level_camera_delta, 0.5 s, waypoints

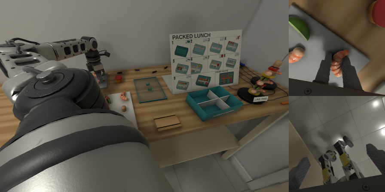R 391 153 -175, 0 100 0, 1 0 -100, 110. L -264 396 573, 0 100 0, 58 0 -81, 21. Base. Head 59 43. Camera 421, 0 68 74, 100 0 0

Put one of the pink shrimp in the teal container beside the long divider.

R500499500 L563444479500482500499 B500500500
